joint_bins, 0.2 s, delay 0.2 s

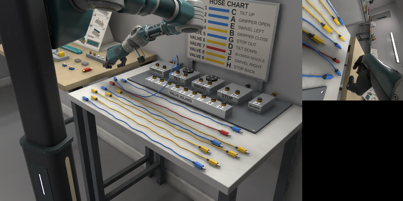R joints 68 26 -103 86 -63 30 67, 488 114 69, 43 41 -80, -70 72 -1, 12, tips 17 28 106, 17 67 108, 6 43 74, -10 40 66, -21 39 59. Torso joints 838. Base. Camera -656 -643 600, 79 39 -46, 43 -90 -2

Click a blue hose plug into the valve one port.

123 128 133 124 132 131 116 30 128 128 128 128 128 128 128 128 128 128 128 128 128 128 128 128 128 128 128
